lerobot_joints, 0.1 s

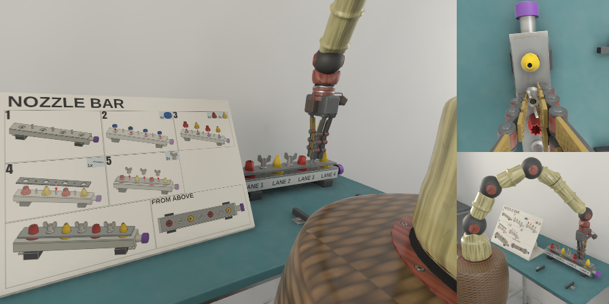R joints 28 26 30 80 0 43 -121, 587 -297 112, 1 0 -100, -100 -5 -1, 14. Torso joints 282. Base. Camera 0 247 289, 89 -37 -25, -37 -93 6
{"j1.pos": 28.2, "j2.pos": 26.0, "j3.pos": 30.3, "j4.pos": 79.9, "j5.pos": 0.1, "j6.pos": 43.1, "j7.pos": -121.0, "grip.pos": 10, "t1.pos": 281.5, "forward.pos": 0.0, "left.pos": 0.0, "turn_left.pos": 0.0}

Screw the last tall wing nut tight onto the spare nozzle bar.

{"j1.pos": 28.1, "j2.pos": 26.0, "j3.pos": 30.4, "j4.pos": 79.8, "j5.pos": -0.1, "j6.pos": 43.2, "j7.pos": -92.3, "grip.pos": 6, "t1.pos": 281.5, "forward.pos": 0.0, "left.pos": 0.2, "turn_left.pos": 0.0}
